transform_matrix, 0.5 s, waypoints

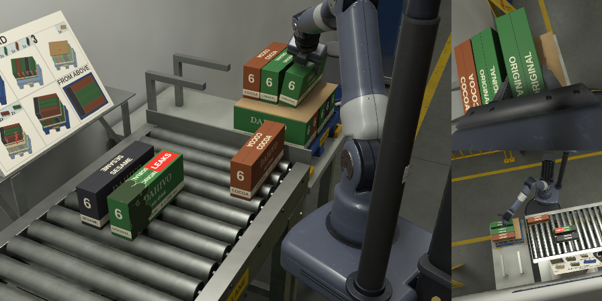R 558 -394 1039, 32 -48 -82, -93 -33 -16, 58. Base. Camera -424 886 1699, 62 -59 -52, -69 -73 0
matrix: 0.191 -0.929 0.316 0.558 -0.810 -0.331 -0.484 -0.394 0.554 -0.164 -0.816 1.039; gripper: 0.058
base: 0.000 0.000 0.000

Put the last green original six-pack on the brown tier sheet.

matrix: 0.186 -0.928 0.324 0.558 -0.814 -0.330 -0.478 -0.393 0.550 -0.175 -0.817 1.042; gripper: 0.073
